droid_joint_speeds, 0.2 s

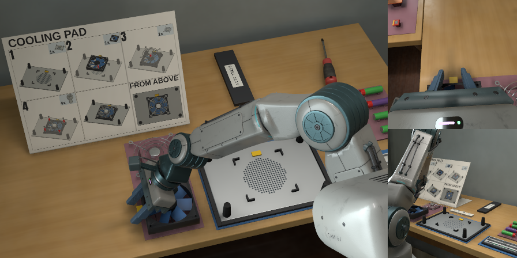R joints -33 45 27 99 32 23 94, 346 548 35, -18 56 -81, 95 31 1, 42. Torso joints 453. Base. Camera -353 355 1181, 64 5 -77, 7 -100 -1

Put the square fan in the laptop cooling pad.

[0.01, 0.03, 0.01, 0.01, 0.01, -0.03, -0.03, 0.62, 0.000, 0.000, 0.000, 0.00]
